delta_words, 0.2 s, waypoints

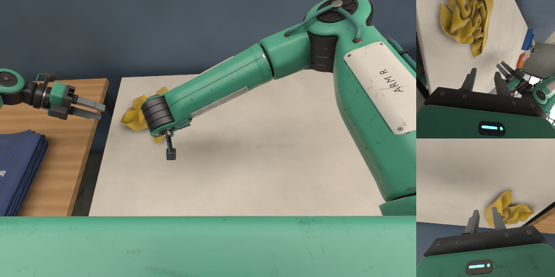R -112 541 386, -2 89 46, -94 14 -31, 30. L -341 484 406, 79 60 12, 60 -80 1, 43. Base. Head 0 57. Camera 667, 0 84 54, 100 0 0

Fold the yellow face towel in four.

R left 30 down 30 tipaway 4 cw 14 tipleft 3 L left 2 up 2 tipaway 0 B500500500
